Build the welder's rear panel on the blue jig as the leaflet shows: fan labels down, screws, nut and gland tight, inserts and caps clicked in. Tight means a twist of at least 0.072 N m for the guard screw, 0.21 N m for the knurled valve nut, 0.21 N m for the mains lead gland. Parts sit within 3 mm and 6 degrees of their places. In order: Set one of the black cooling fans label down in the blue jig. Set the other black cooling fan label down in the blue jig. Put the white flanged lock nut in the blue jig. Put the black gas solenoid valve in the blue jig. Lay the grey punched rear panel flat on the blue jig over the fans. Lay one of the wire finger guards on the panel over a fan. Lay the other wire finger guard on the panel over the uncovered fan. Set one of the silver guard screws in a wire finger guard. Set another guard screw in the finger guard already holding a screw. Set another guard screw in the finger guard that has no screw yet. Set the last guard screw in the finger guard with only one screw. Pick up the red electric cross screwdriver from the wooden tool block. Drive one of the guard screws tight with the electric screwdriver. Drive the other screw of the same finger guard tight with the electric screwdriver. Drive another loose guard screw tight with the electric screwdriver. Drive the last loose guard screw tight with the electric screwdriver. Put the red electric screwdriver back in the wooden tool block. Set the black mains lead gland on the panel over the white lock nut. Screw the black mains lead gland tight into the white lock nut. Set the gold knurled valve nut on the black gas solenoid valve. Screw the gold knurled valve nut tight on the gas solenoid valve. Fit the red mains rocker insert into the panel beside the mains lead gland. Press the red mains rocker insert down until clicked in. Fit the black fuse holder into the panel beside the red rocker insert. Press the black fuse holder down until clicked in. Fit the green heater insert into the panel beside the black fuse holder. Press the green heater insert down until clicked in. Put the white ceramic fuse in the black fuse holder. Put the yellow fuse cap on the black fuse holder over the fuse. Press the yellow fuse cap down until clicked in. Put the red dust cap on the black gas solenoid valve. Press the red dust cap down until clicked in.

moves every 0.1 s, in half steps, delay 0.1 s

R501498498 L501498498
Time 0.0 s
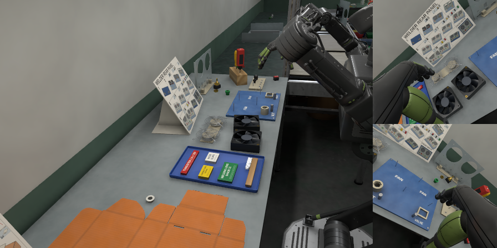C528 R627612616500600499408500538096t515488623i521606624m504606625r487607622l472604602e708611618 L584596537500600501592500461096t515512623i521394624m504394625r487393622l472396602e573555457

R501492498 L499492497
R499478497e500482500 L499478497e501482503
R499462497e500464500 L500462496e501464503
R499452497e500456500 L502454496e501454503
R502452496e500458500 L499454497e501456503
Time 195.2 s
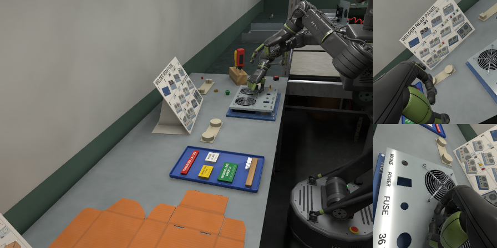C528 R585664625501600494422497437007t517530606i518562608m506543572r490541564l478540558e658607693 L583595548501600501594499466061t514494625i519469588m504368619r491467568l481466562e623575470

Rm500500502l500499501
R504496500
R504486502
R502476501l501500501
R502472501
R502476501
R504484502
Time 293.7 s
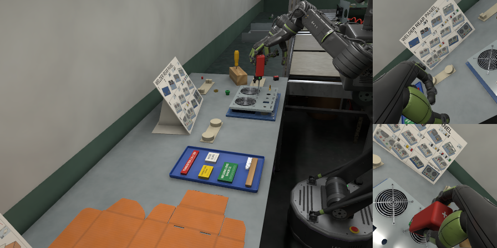C528 R586618626498600498402499522035t514521624i524570625m506572625r490543555l478542551e653574686 L583595548501600501594499466061t514494625i519469588m504368619r491467568l481466562e623574470

R504486502
hold
hold
R504492502500502500500
R504496502500500500500
R504496502500500500500
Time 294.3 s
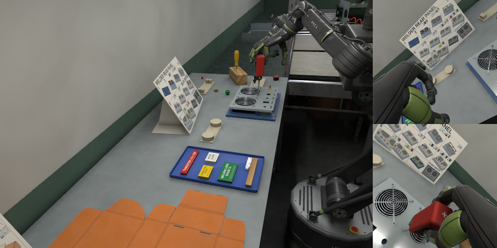C528 R586618626498600498402499521035t514521624i524571625m506572625r490543555l478542551e653574686 L583595548501600501594499466061t514494625i519469588m504368619r491467568l481466562e623574470

R504496502500498500500t516545479m498478491
R504494502500498500500
R504492502500500500500
R504490502m500479492
R504486502
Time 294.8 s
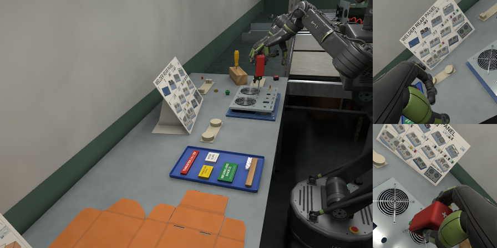C528 R586618626499600498401499516035t516521624i524571625m504572625r490543555l478542551e654575686 L583595548501600501594499466061t514494625i519469588m504368619r491467568l481466562e623574470

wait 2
R504492502
R504496502499504502500
hold
Rt513545480
R502494501
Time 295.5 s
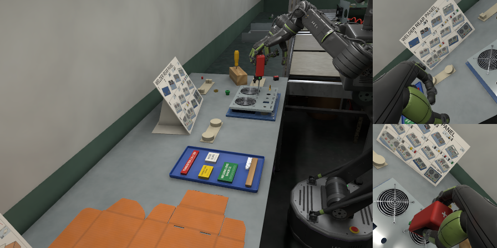C528 R586618626498600498401498516035t516521624i524571625m505572625r490543555l478542551e654575687 L583595548501600501594500466061t514494625i519469588m504368619r491467568l481466562e623574470

R504490502
R504488502
R504484502
hold
hold
